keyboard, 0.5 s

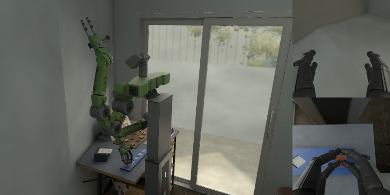R -123 1039 1650, 35 92 -17, -44 0 -90, 0, tips 18 -7 146, 18 6 146, -18 9 147, -18 -9 147. L -353 -4 1481, -45 -68 58, 11 60 79, 126, tips 18 74 147, 18 -74 147, -18 -74 147, -18 74 147. Base. Camera 1099, 0 28 96, 100 -2 0

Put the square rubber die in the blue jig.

R> a1 r1 z18 thumb 0 -13 2 index 0 15 2 middle 0 15 2 ring 0 -16 3
